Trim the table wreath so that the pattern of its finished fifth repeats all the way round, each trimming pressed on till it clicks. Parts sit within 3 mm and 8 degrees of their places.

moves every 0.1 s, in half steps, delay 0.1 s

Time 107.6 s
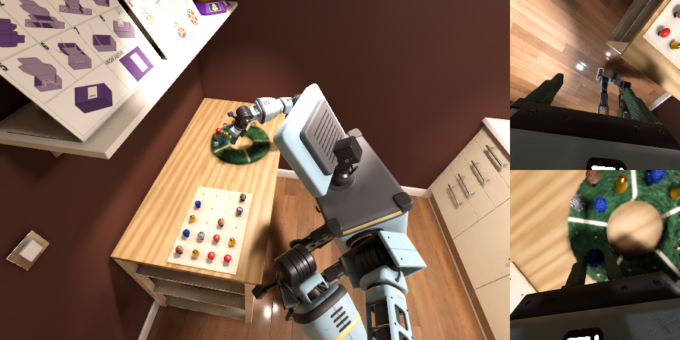C548 R480726516472594519557500582030e570672526 L527687299499600499483501599110e572658242

R551502600499526498500
R550500602500524500500
R550502602500524500500e538488497
R551502600500524500500e534494497
R549506596502524499500e523496497
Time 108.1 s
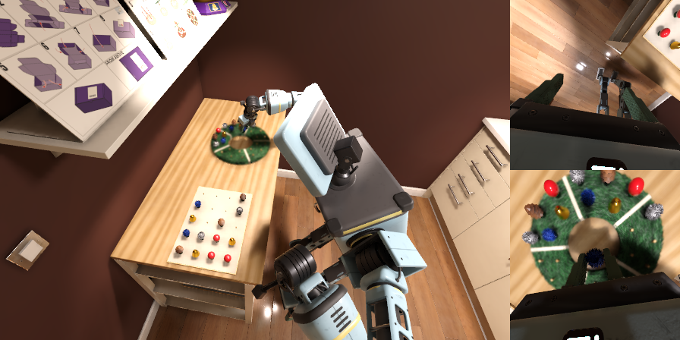C548 R493726544477594525574500567030e582666525 L527687299499600499483501599110e572658242

R541520583502520499500
R531534563500516500500
R519544539500510500500
R510544520
R503528505
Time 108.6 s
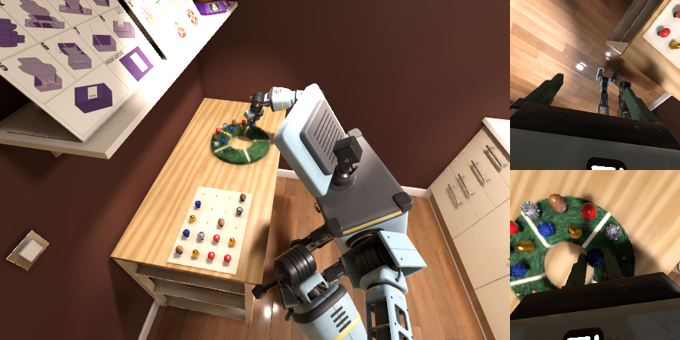C548 R503733563482594528584500554030e585666525 L526687299499600499483501599110e572658242

hold
hold
hold
R499512498503500501500
R497526499504500500500
